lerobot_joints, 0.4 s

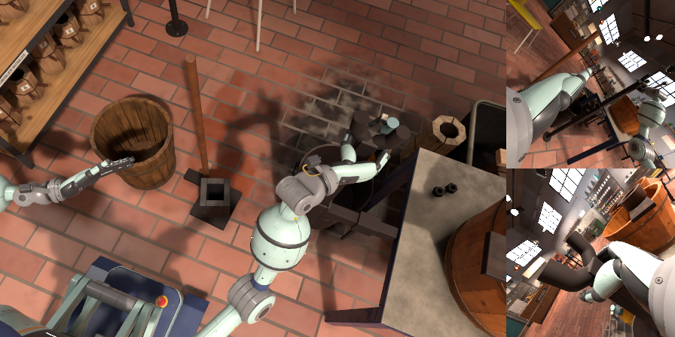R joints 86 29 -17 68 -8 -72 110, 741 -497 1052, 99 0 -10, -1 -100 -2, 42, tips 15 15 125, 20 74 125, 4 70 125, -13 73 122. L joints 98 64 -101 130 145 9 36, 468 46 800, -10 -100 0, -99 10 3, 28, tips 55 -104 75, 26 -140 101, 5 -154 102, -18 -145 97. Torso joints 14. Camera 291 -354 1719, 39 8 -92, 36 -93 7
{"right_j1.pos": 85.6, "right_j2.pos": 29.3, "right_j3.pos": -16.6, "right_j4.pos": 68.2, "right_j5.pos": -7.7, "right_j6.pos": -71.8, "right_j7.pos": 109.7, "right_grip.pos": 44, "right_thumb_x.pos": 14.9, "right_thumb_y.pos": 14.6, "right_thumb_z.pos": 124.5, "right_index_x.pos": 20.4, "right_index_y.pos": 73.8, "right_index_z.pos": 125.3, "right_middle_x.pos": 3.9, "right_middle_y.pos": 69.8, "right_middle_z.pos": 125.0, "right_ring_x.pos": -12.8, "right_ring_y.pos": 73.1, "right_ring_z.pos": 121.9, "left_j1.pos": 97.8, "left_j2.pos": 63.9, "left_j3.pos": -101.4, "left_j4.pos": 130.4, "left_j5.pos": 144.8, "left_j6.pos": 9.1, "left_j7.pos": 36.1, "left_grip.pos": 29, "left_thumb_x.pos": 55.3, "left_thumb_y.pos": -103.7, "left_thumb_z.pos": 74.7, "left_index_x.pos": 26.0, "left_index_y.pos": -140.1, "left_index_z.pos": 101.2, "left_middle_x.pos": 4.7, "left_middle_y.pos": -153.8, "left_middle_z.pos": 102.0, "left_ring_x.pos": -18.0, "left_ring_y.pos": -144.7, "left_ring_z.pos": 97.4, "t1.pos": 14.5}

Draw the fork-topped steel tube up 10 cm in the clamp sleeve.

{"right_j1.pos": 86.0, "right_j2.pos": 29.1, "right_j3.pos": -16.7, "right_j4.pos": 68.0, "right_j5.pos": -7.8, "right_j6.pos": -71.9, "right_j7.pos": 109.6, "right_grip.pos": 35, "right_thumb_x.pos": 14.9, "right_thumb_y.pos": 23.1, "right_thumb_z.pos": 124.5, "right_index_x.pos": 20.5, "right_index_y.pos": 74.6, "right_index_z.pos": 125.3, "right_middle_x.pos": 3.9, "right_middle_y.pos": 68.5, "right_middle_z.pos": 125.3, "right_ring_x.pos": -12.7, "right_ring_y.pos": 74.3, "right_ring_z.pos": 121.8, "left_j1.pos": 97.8, "left_j2.pos": 64.0, "left_j3.pos": -101.3, "left_j4.pos": 130.4, "left_j5.pos": 144.7, "left_j6.pos": 9.0, "left_j7.pos": 36.1, "left_grip.pos": 30, "left_thumb_x.pos": 55.3, "left_thumb_y.pos": -103.7, "left_thumb_z.pos": 74.6, "left_index_x.pos": 26.8, "left_index_y.pos": -142.6, "left_index_z.pos": 97.9, "left_middle_x.pos": 4.8, "left_middle_y.pos": -153.9, "left_middle_z.pos": 102.1, "left_ring_x.pos": -18.0, "left_ring_y.pos": -144.8, "left_ring_z.pos": 97.4, "t1.pos": 14.5}
